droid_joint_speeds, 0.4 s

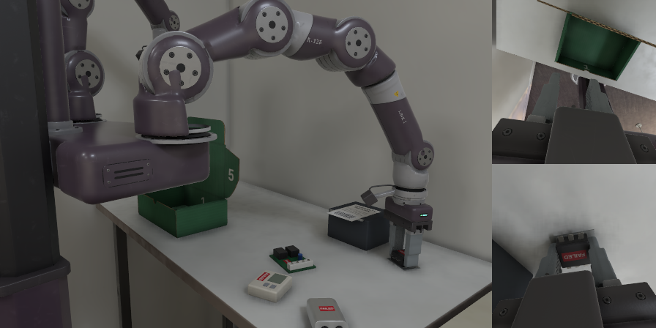R joints 27 65 20 62 0 33 4, 489 -409 18, 0 0 -100, -51 -86 0, 39. L joints 10 -2 16 119 0 47 -10, 345 238 324, -1 0 -100, -1 -100 0, 39. Torso joints 779. Base. Camera -315 -704 375, 71 68 -19, 69 -72 0

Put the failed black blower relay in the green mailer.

[-0.08, -0.66, 0.07, 0.47, 0.00, 0.12, 0.09, 0.69, 0.00, 0.00, 0.00, 0.00, 0.00, 0.00, 0.00, 0.59, 0.000, 0.000, 0.000, 0.000]
